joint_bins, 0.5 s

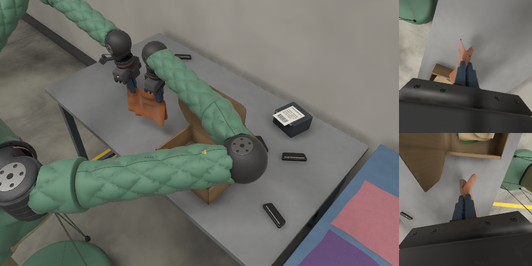R joints 102 46 -93 124 97 -84 -30, 633 -109 232, 7 10 -99, -95 -29 -9, 4. L joints 113 33 -104 124 99 -76 16, 600 6 232, 11 -4 -99, 95 29 10, 4. Torso joints 624. Base. Camera 25 -889 1052, 51 48 -72, 69 -72 1

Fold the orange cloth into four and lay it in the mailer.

129 158 128 141 115 130 133 13 127 102 131 117 119 130 122 0 128 128 128 128
